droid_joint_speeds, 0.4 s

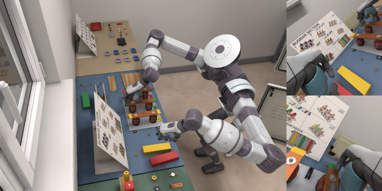R joints 148 30 -99 109 67 -84 90, 779 0 92, 5 -1 -100, 98 -17 5, 22, tips 25 27 133, 26 84 135, 9 55 92. L joints 142 83 -79 112 97 -75 7, 657 430 165, 0 0 -100, -91 42 0, 6, tips 24 -39 133, 27 -78 135, 9 -54 93. Torso joints 243. Base. Camera 988 1241 1262, -17 -73 -66, -98 21 2

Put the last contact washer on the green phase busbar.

[0.08, 0.02, 0.01, -0.08, 0.12, -0.10, 0.00, 0.86, -0.002, 0.014, 0.000, 0.000, 0.000, 0.000, 0.000, 0.000, 0.003, 0.00, -0.01, 0.00, 0.00, 0.00, -0.01, 0.00, 0.95, 0.000, 0.000, 0.000, 0.000, 0.000, 0.000, 0.000, 0.000, 0.000, -0.002, 0.000, 0.000, 0.000]
